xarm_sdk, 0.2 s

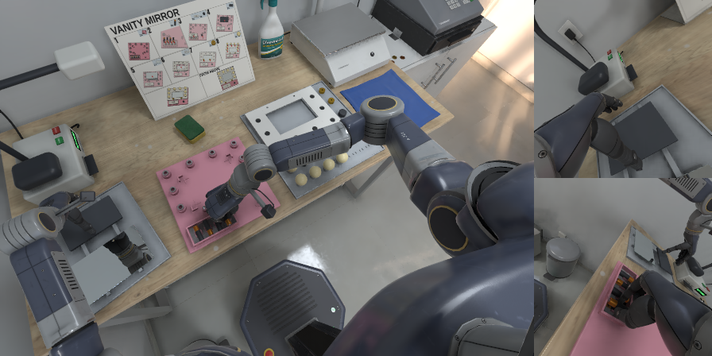R 386 97 917, 3 0 -100, 3 100 0, 2, tips 15 35 124, 16 58 126, 6 45 63, -10 42 56, -22 42 51. L 572 437 940, 0 -1 -100, -98 -18 0, 96, tips 15 12 123, 21 -106 124, 4 -106 125, -13 -107 122, -28 -104 102. Base. Camera 153 118 1611, 37 -24 -90, -49 -87 3
right.set_servo_cartesian([385.7, 96.5, 917.2, 179.7, 1.5, 178.5])
right.set_gripper_position(14)
right.move_thumb(15.2, 35.1, 124.4)
right.move_index(15.7, 58.0, 126.3)
right.move_middle(6.3, 45.3, 63.0)
right.move_ring(-10.3, 41.9, 56.2)
right.move_little(-22.0, 41.9, 50.8)
left.set_servo_cartesian([571.8, 436.9, 940.5, 179.9, -0.4, -79.8])
left.set_gripper_position(850)
left.move_thumb(15.0, 12.0, 123.1)
left.move_index(21.1, -105.7, 124.2)
left.move_middle(4.0, -106.2, 125.3)
left.move_ring(-12.5, -106.9, 121.5)
left.move_little(-28.1, -104.4, 102.2)
base.move(0.0, 0.0, 0.0)

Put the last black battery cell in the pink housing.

right.set_servo_cartesian([385.7, 96.8, 911.9, 179.7, 1.5, 178.6])
right.set_gripper_position(4)
right.move_thumb(17.2, 50.3, 119.4)
right.move_index(18.6, 43.3, 120.2)
right.move_middle(6.3, 45.3, 62.9)
right.move_ring(-10.5, 42.1, 56.1)
right.move_little(-21.6, 41.9, 50.6)
left.set_servo_cartesian([571.9, 437.0, 940.4, 179.9, -0.4, -79.8])
base.move(-0.1, 0.0, 0.0)
